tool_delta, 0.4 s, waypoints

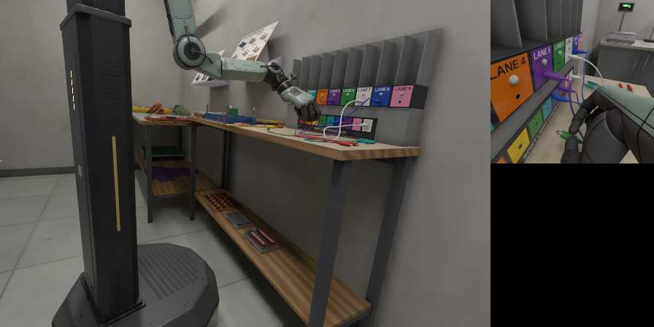R 276 36 1007, 45 86 25, 49 0 -87, 0, tips 22 42 129, 26 66 131, 8 54 76, -13 51 68. Base. Camera 934, 2 23 97, 100 -7 0

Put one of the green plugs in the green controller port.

R507501506499494502500t500505498i500495498m500500501r500500500 B500500500
